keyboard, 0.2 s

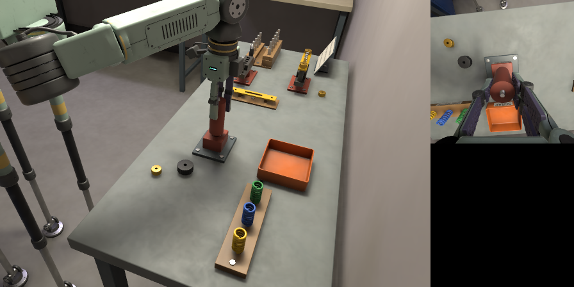R 30 417 661, 0 100 0, 44 0 90, 36. Base. Camera 1394, 3 63 78, 100 -5 0

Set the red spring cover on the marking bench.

> r29 x36
